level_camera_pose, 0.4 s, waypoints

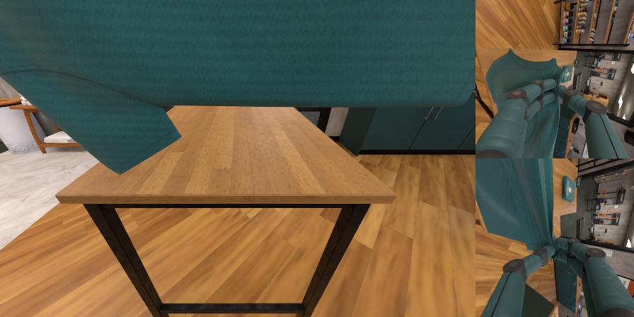R 287 -307 219, -1 57 82, 1 -82 57, 0, tips 0 -8 145, 12 9 147, -12 8 147. L -331 -312 228, -1 58 81, 1 -81 58, 0, tips 0 11 146, 12 -7 147, -12 -7 146. Base. Head 0 30. Camera 243, 0 50 87, 100 0 0
R572423305499557582501418557000t500500500i500500500m500500500 L417422307499558581501419558000t500500500i500500500m500500500 B500500500 E500500

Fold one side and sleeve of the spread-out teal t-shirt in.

R572426299t500521488i500483491m500482491 L417425302499558581501419558000t500474486i500519490m500516492 E501500
